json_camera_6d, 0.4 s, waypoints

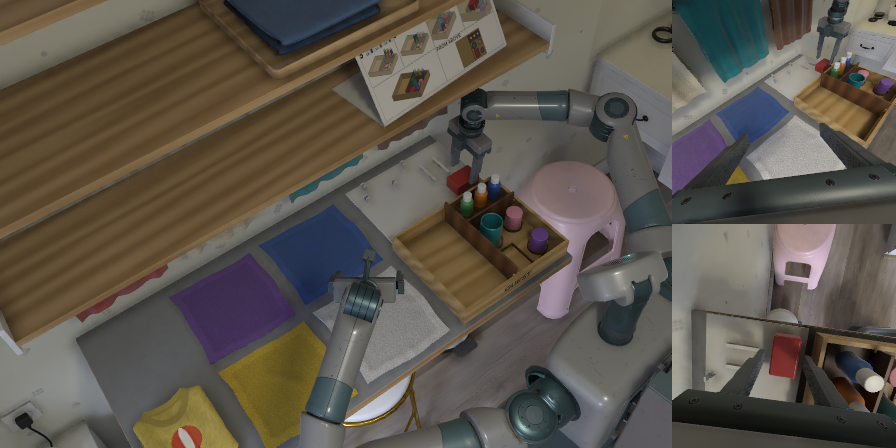R 368 -154 2046, 4 59 81, 56 65 -51, 70. L 75 121 1645, 10 -13 99, 99 -1 -10, 128. Base. Camera 1588, -8 -62 -78
{"right": {"position": [0.368, -0.154, 2.046], "rotation": [0.825, -0.476, 0.304, 0.564, 0.653, -0.506], "gripper": 0.070}, "left": {"position": [0.075, 0.121, 1.645], "rotation": [-0.021, -0.992, -0.125, 0.995, -0.008, -0.100], "gripper": 0.128}, "base": [0.000, 0.000, 0.000]}

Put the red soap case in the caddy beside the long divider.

{"right": {"position": [0.369, -0.136, 2.068], "rotation": [0.825, -0.477, 0.304, 0.560, 0.614, -0.556], "gripper": 0.070}, "left": {"position": [0.075, 0.121, 1.645], "rotation": [-0.022, -0.992, -0.124, 0.995, -0.009, -0.102], "gripper": 0.128}, "base": [0.000, 0.000, 0.000]}
